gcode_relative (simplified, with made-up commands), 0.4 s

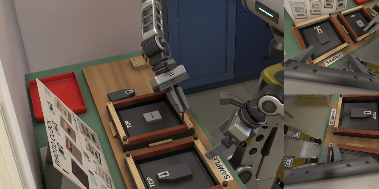R 385 -10 110, -16 61 -78, 97 26 0, 12. L 388 213 143, 45 -46 -77, -71 -71 0, 110. Base. Camera 872 1083 955, -26 -79 -55, -93 36 -8

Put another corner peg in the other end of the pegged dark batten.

T1 G91 G1 X-9.1 Y15.3 Z-1.0 A-0.1 B-0.2 C0.0 S0.0
